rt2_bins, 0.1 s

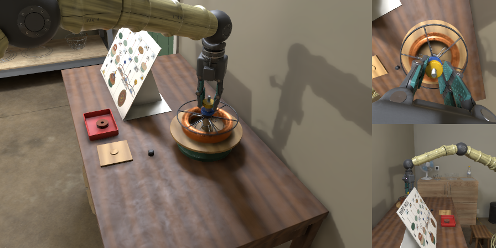R 1017 -309 173, 1 0 -100, 48 -88 0, 35. Camera 360 -819 697, 59 54 -60, 70 -72 4

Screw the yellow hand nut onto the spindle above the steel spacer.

0 128 128 128 128 128 128 195
